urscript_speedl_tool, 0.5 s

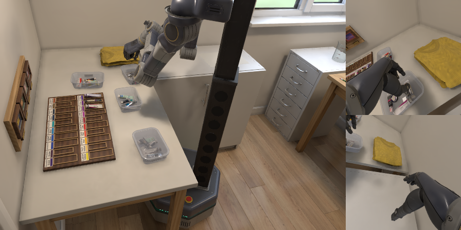R 51 651 1619, 0 100 0, -97 0 23, 96, tips 15 -12 123, 21 106 124, 4 106 125, -13 107 122, -28 104 102. L -172 700 1355, -6 96 28, 98 0 19, 14, tips 15 -26 124, 15 -67 126, 6 -43 74, -10 -40 66, -21 -39 60. Base. Camera 804, 6 63 78, 100 -9 0

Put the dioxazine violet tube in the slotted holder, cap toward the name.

speedl(in_tool([0.000, 0.000, 0.000, 0.00, 0.00, 0.00]), a=5) # right
rq_move(0) # right
set_thumb([0.000, 0.000, 0.000]) # right
set_index([0.000, 0.000, 0.000]) # right
set_middle([0.000, 0.000, 0.000]) # right
set_ring([0.000, 0.000, 0.000]) # right
set_little([0.000, 0.000, 0.000]) # right
speedl(in_tool([0.018, 0.012, 0.005, -0.39, -0.07, 1.37]), a=5) # left
rq_move(217) # left
set_thumb([0.000, 0.000, 0.000]) # left
set_index([0.000, 0.000, 0.000]) # left
set_middle([0.000, 0.000, 0.000]) # left
set_ring([0.000, 0.000, 0.000]) # left
set_little([0.000, 0.000, 0.000]) # left
set_base([0.000, 0.000, 0.000])
